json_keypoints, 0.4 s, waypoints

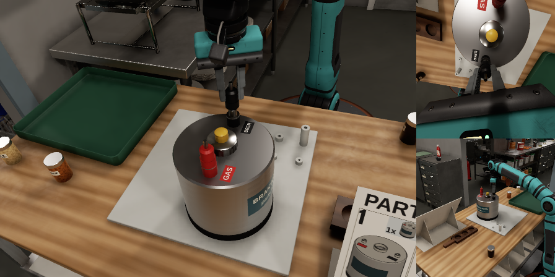R 700 14 281, 0 0 -100, 61 -79 0, 23. Base. Camera 1112 295 652, -54 -47 -70, -57 82 -11
{"arm": {"points": [699.9, 14.3, 400.7, 686.8, 31.1, 280.7, 713.4, -3.1, 280.8]}, "base": [0.0, 0.0, 0.000]}

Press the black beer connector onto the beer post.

{"arm": {"points": [699.5, 14.0, 389.8, 693.5, 21.6, 269.8, 705.8, 5.8, 269.9]}}
